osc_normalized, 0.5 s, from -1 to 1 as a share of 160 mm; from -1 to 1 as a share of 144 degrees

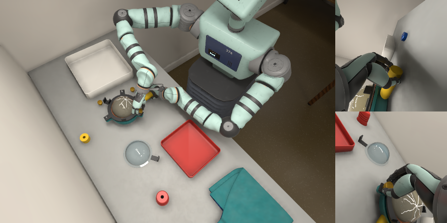R 528 -146 89, -1 0 -100, 99 14 -1, 18, tips 14 24 104, 17 54 105, 3 55 105. L 405 -215 20, 36 -38 -85, 17 92 -35, 25, tips 13 -19 104, 19 -57 105, 2 -57 105. Base. Camera 810 274 979, -36 -32 -88, -67 74 1

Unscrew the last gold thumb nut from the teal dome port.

[-0.005, -0.009, -0.002, -0.003, 0.000, 0.365, 0.92, 0.000, 0.000, 0.000, 0.000, 0.000, 0.000, 0.000, 0.000, 0.000, 0.000, 0.000, 0.000, 0.000, 0.000, 0.000, 0.74, -0.007, 0.000, 0.000, 0.004, 0.003, -0.010, 0.004, 0.007, -0.001, 0.000, 0.000, 0.000]
